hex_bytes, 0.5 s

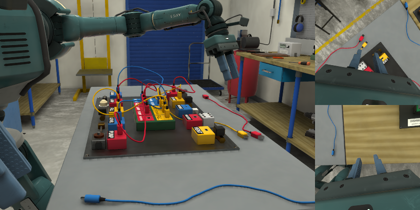R -130 132 228, 40 91 13, 30 0 -95, 36. L 222 149 848, 31 90 -29, -68 0 -73, 36. Base. Camera 336, 0 27 96, 100 0 0

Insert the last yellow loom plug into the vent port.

800800800800800800AC47E1766C67638AD9AE1ACA800800800
